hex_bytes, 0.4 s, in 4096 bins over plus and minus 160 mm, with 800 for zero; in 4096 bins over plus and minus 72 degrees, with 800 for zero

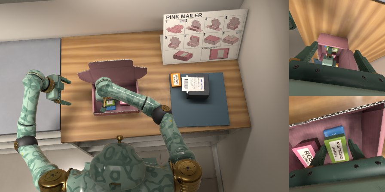R -173 1419 439, 0 100 0, -100 0 -9, 59. L -360 1296 441, 46 89 4, -8 0 100, 100. Base. Camera 2306, 1 95 31, 100 -1 0

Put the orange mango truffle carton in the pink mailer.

8037F76F98008017FA766800800800800800800171800800800
